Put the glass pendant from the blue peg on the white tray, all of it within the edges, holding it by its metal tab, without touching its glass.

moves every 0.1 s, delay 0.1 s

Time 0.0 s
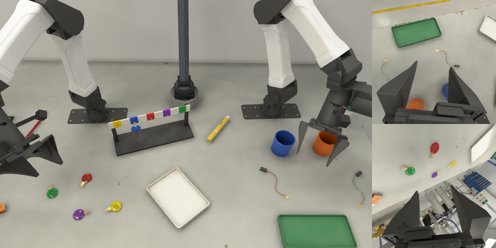C550 R414658346548575454587454516075 L586660356472577442413505549075

hold
R506500501502499501500
R515499503504498501493
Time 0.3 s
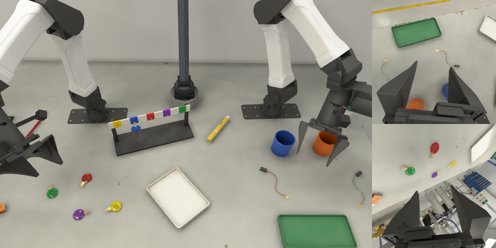C550 R414658346548575454587454516075 L586660356472577442413505549075

R527498506507496503500
R537498510510495504491
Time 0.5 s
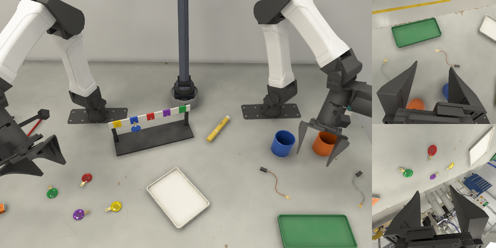C550 R417658346548577458587454516068 L586660356472577442413505549075

R545498515512494506500
R549498519513494508494
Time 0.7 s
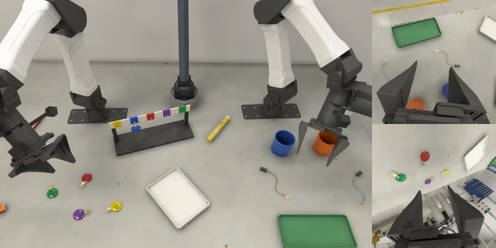C550 R425658348547581465588456516061 L586660356472577442413505549075

R550496524512494510500
R547494527510494511493
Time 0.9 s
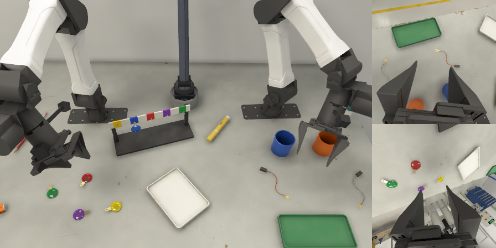C550 R436657352544586475590459516055 L586660356472577442413505549075

R544492531508494513500
R540492535505495514492
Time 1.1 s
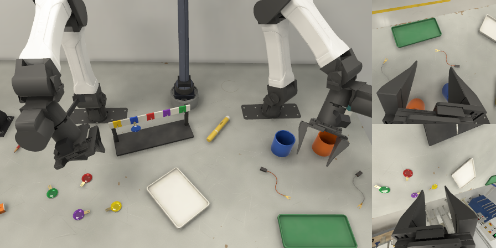C550 R445656358538591482592465518048 L586660356472577442413505549075

R535492541502495514500
R530491544499495514493
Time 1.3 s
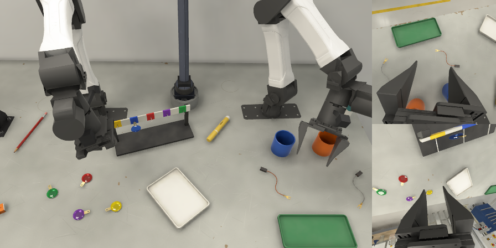C550 R453655365529595486594474520040 L586660356472577442413505549075

R524492546497495514500
R519492545495495513496
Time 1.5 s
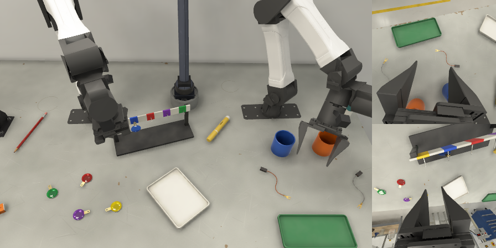C550 R459653373521597486596483524033 L586660356472577442413505549075

R512493537494495510500
R507495528494496507500
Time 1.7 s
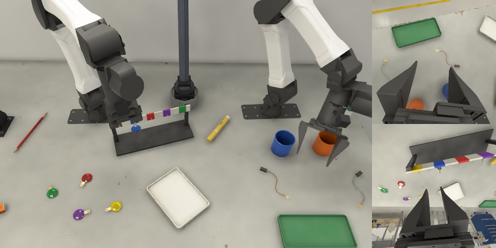C550 R463651382514597482596491527029 L586660356472577442413505549075

R503498517495498504500
R501499508
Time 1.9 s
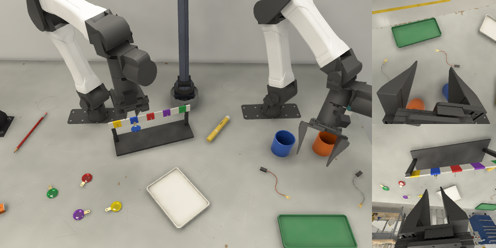C550 R464650386511597479595496530029 L586660356472577442413505549075

hold
R499500501
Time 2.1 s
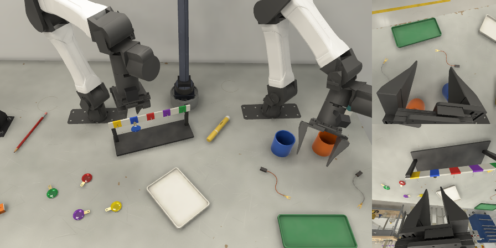C550 R464650388510597477595497530029 L586660356472577442413505549075

R499500501500500500496
R499504501501501500500
R500511502502504500496
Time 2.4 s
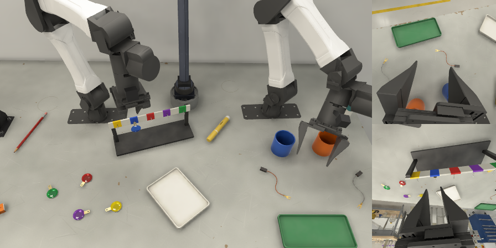C550 R464650388510597477595497530026 L586660356472577442413505549075

R501517503503505499500
R501519502503505498500
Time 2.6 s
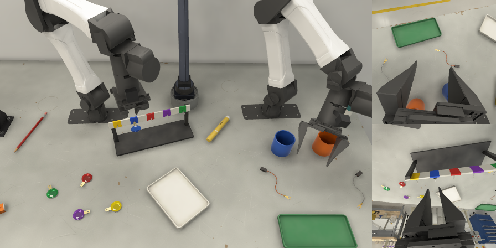C550 R464652388510597479596497528022 L586660356472577442413505549075

R502518501502504498500
R502515501
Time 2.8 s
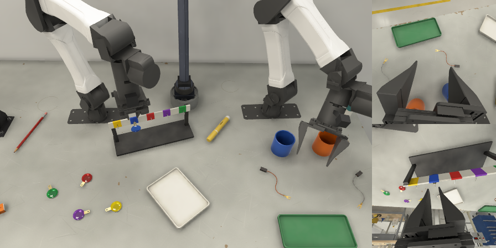C550 R465656388510598480597495525022 L586660356472577442413505549075

R502512500
R501510499
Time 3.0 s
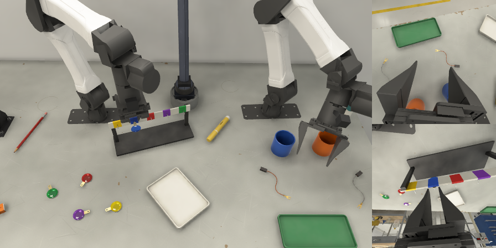C550 R465659389510598481597494523022 L586660356472577442413505549075

R501507499
hold
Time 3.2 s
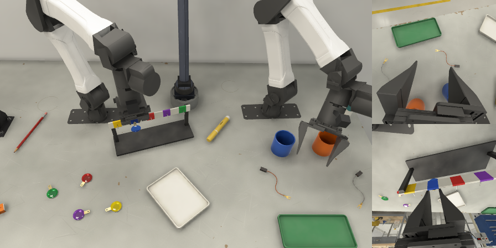C550 R465661388511598481597494523022 L586660356472577442413505549075

hold
R500501500501501500497
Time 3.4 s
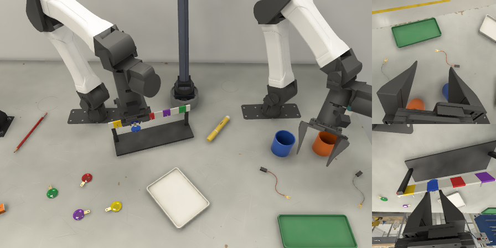C550 R465662388511597480597494523022 L586660356472577442413505549075

R500501500501501500496
R500501500500500500500
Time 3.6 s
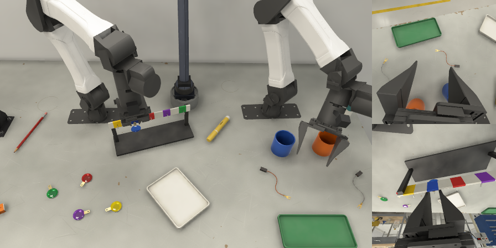C550 R465662388511598481597494523019 L586660356472577442413505549075

R500500500500500500497
hold
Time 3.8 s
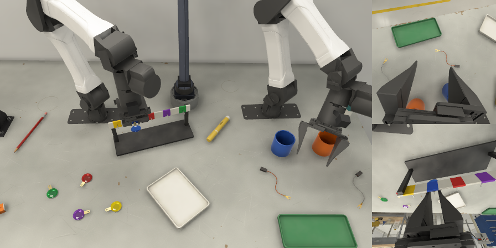C550 R465662388511598481597494523018 L586660356472577442413505549075

R500500500500500500497
hold
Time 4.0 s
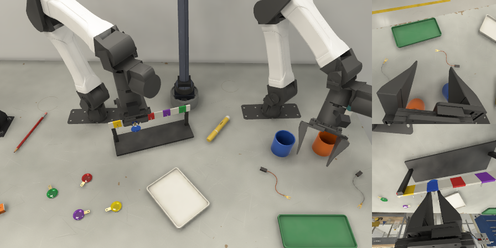C550 R465662388511598481597494523015 L586660356472577442413505549075

R500500500500500500497
hold
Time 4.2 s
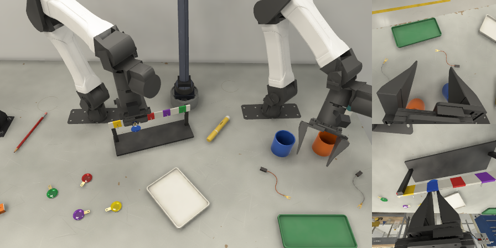C550 R465662388511598481597494523012 L586660356472577442413505549075

R500500499500501500497
hold
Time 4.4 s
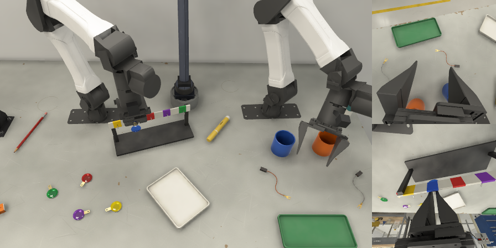C550 R465662388511598481597494523008 L586660356472577442413505549075

R500500500
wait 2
R501499496497500499500
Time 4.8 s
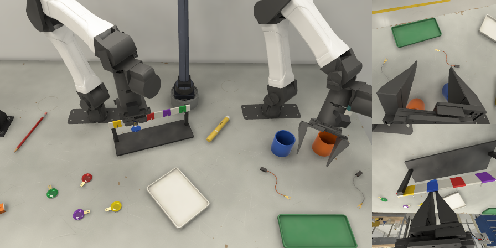C550 R465662388511598481597494522007 L586660356472577442413505549075

R502498492494500498500
R503498489491501496500
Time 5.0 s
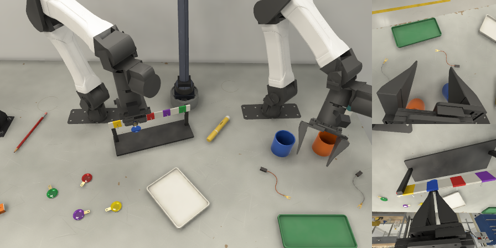C550 R466661388511597479597494523007 L586660356472577442413505549075

R504497486490501496500
R506495479491499497500
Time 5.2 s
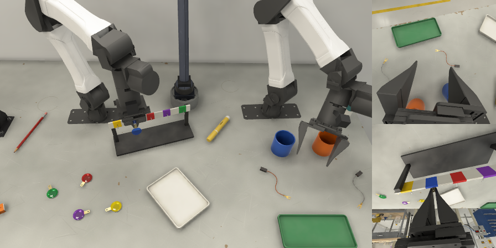C550 R466661385514595473597492522007 L586660356472577442413505549075

R511493471493497497500
R519496463493495497500
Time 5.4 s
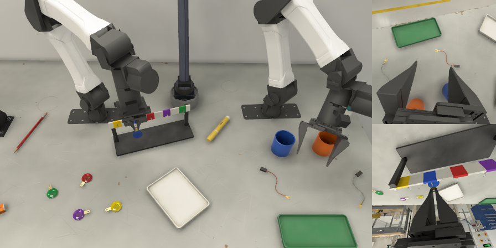C550 R467660381516593468597492524007 L586660356472577442413505549075

R528501456491494496500
R532505453490494496500
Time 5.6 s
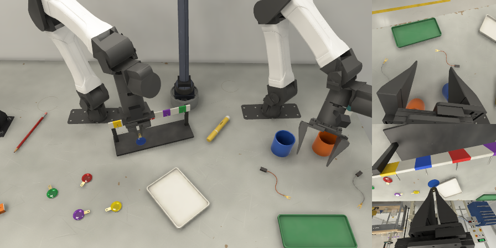C550 R472660373519591464596491528007 L586660356472577442413505549075

R533506452490494496500
R534506453490493496500
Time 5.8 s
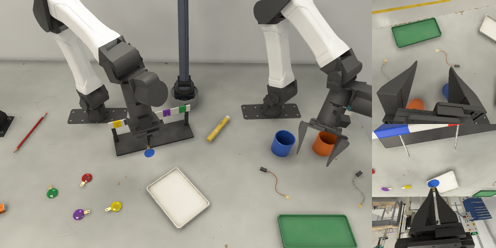C550 R478661364523588459594491532007 L586660356472577442413505549075

R535507453490493495500
R535507454490493496500
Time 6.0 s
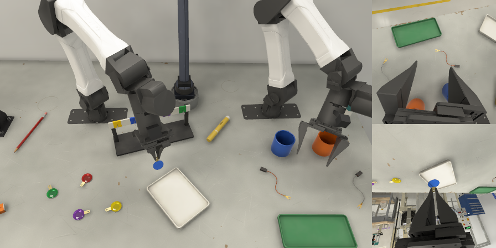C550 R485662355528584454592490538007 L586660356472577442413505549075

R531507457491494496500
R525505467493495497500
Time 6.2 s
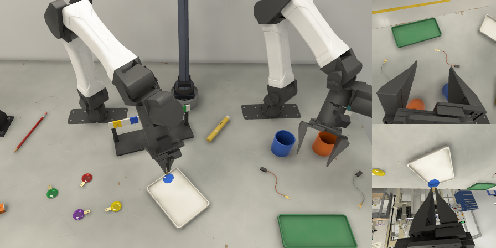C550 R492664347532580450590490542007 L586660356472577442413505549075

R517503478496497498500
R510501488498498499500
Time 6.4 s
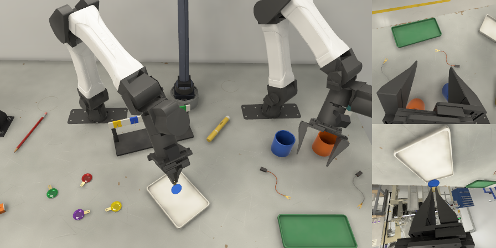C550 R496665341535578448589490545007 L586660356472577442413505549075

hold
hold
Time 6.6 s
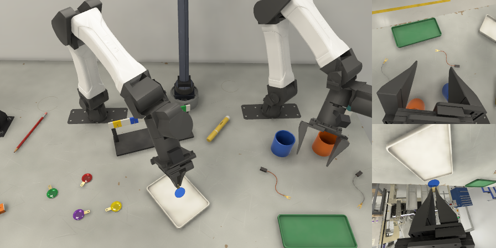C550 R498665339536577447588490546007 L586660356472577442413505549075

hold
R501508499
R501517500499500500500
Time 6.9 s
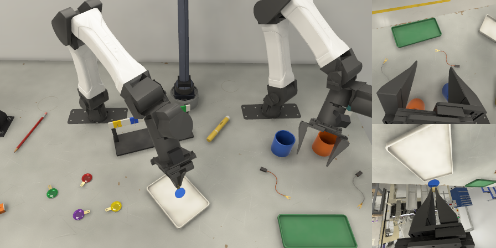C550 R498665339536577447588490546007 L586660356472577442413505549075

R498524502500500501500
R496526504501500502500
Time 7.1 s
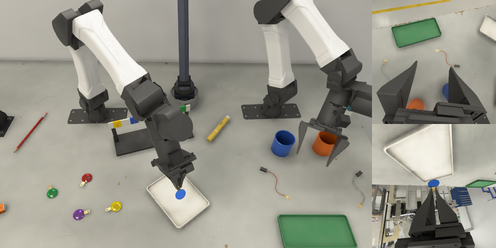C550 R498668339536577447588490547007 L586660356472577442413505549075

R495522506502500503500
R494518509503500504500
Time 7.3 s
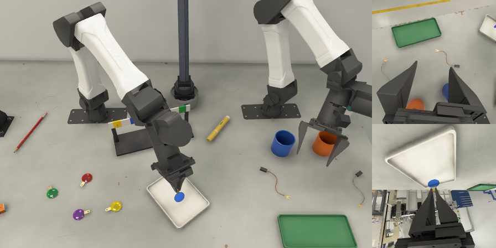C550 R497673340535577448588491546007 L586660356472577442413505549075

R492516511504499505500
R488521516507499506500
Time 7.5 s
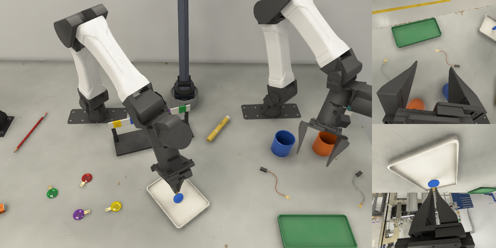C550 R497675341534578448588492546007 L586660356472577442413505549075

R484526520509499507500
R481531525510499509500
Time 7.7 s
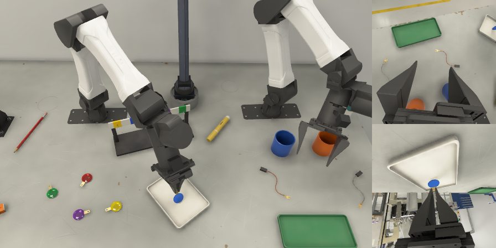C550 R497675341534578448588492547007 L586660356472577442413505549075

R479535530509499508500
R478538530508500507500
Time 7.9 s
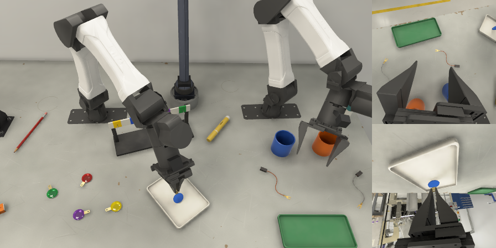C550 R496676342534578448588493547007 L586660356472577442413505549075

R480540526508500507500
R484536519507500506500
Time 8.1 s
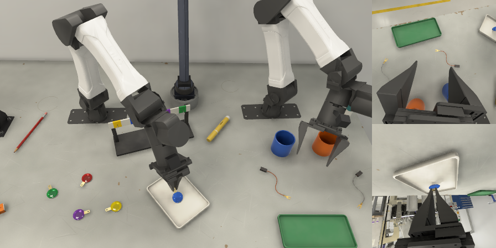C550 R495679344534578448588493547007 L586660356472577442413505549075

hold
R488522515
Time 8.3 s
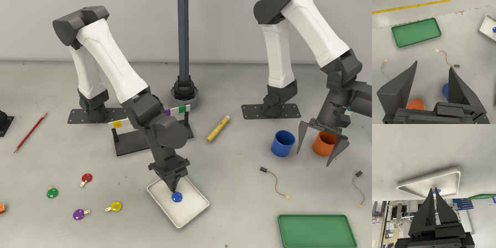C550 R494682346534578448588493546007 L586660356472577442413505549075

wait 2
R493515509505500504500
R498508503502500502515
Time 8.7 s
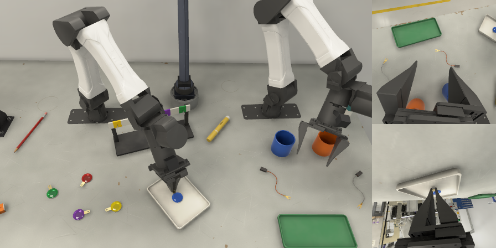C550 R494682345535578447588492546007 L586660356472577442413505549075

R498507502502500502500
hold
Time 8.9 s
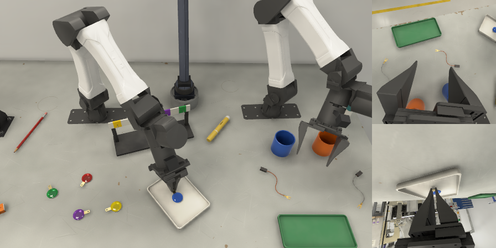C550 R494682345535577447588492546018 L586660356472577442413505549075

hold
R499506503
R499500503
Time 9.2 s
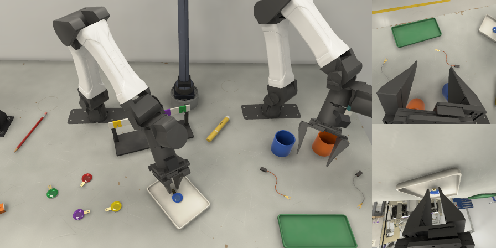C550 R494682345535577447588492546022 L586660356472577442413505549075

R500491502502500501508
R502477499
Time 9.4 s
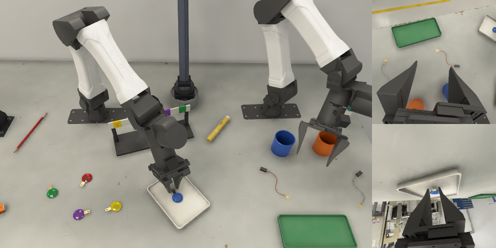C550 R494682345534578448588492546022 L586660356472577442413505549075

R505464495500499500507
R508456491
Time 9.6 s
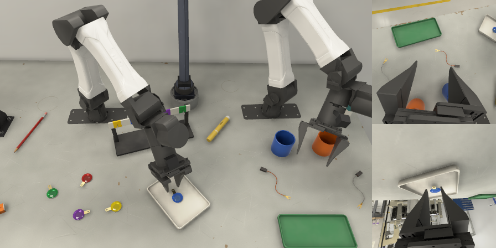C550 R494679345533579449589493546030 L586660356472577442413505549075

R508457488499500499503
R506466490
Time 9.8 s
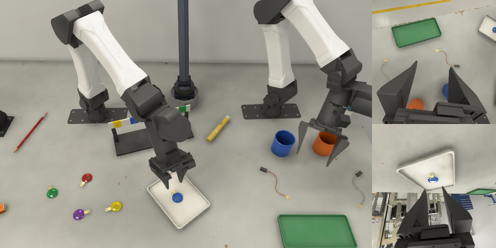C550 R495671344534579449588493547037 L586660356472577442413505549075

R503476493500500500500
R501488497
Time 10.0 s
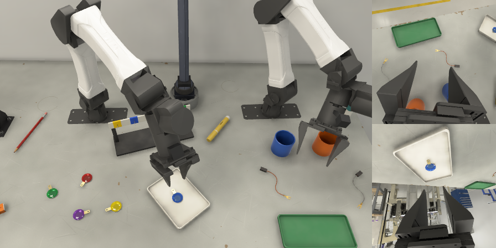C550 R497663341534578448588492546040 L586660356472577442413505549075

hold
hold
